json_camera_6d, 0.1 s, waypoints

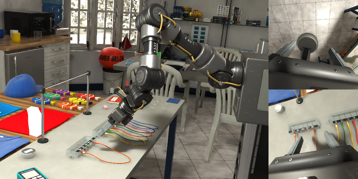R -110 154 1247, -63 67 39, 33 -22 92, 72. L 494 40 905, -7 96 26, -98 -11 18, 110. Camera 565, 7 -96 -26
{"right": {"position": [-0.110, 0.154, 1.247], "rotation": [-0.697, -0.713, 0.081, 0.333, -0.222, 0.916], "gripper": 0.072}, "left": {"position": [0.494, 0.040, 0.905], "rotation": [-0.202, 0.245, -0.948, -0.977, -0.115, 0.179], "gripper": 0.110}}

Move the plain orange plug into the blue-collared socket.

{"right": {"position": [-0.096, 0.137, 1.238], "rotation": [-0.696, -0.714, 0.081, 0.336, -0.224, 0.915], "gripper": 0.097}, "left": {"position": [0.494, 0.041, 0.905], "rotation": [-0.202, 0.244, -0.948, -0.977, -0.115, 0.179], "gripper": 0.110}}
